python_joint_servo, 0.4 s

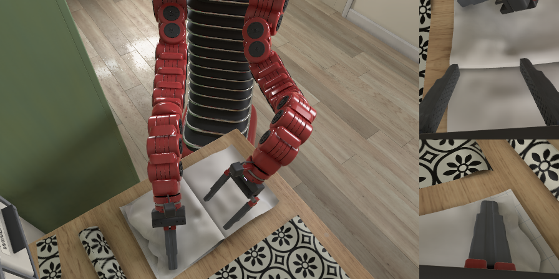R joints -20 22 5 8 9 -14 171, 892 30 815, 79 23 -57, 30 -95 3, 0. L joints -14 17 24 17 68 -31 142, 751 118 853, 49 -50 -72, -71 -70 1, 80. Torso joints 544. Camera 1039 149 1595, -56 -10 -82, -19 98 0
right.servo_j([-0.351, 0.390, 0.083, 0.136, 0.162, -0.252, 2.991])
right.gripper.move(0.000)
left.servo_j([-0.251, 0.303, 0.424, 0.302, 1.181, -0.546, 2.474])
left.gripper.move(0.080)
torso.move(0.544)

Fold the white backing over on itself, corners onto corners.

right.servo_j([-0.351, 0.396, 0.083, 0.128, 0.159, -0.248, 2.988])
left.servo_j([-0.273, 0.280, 0.404, 0.274, 1.212, -0.481, 2.360])
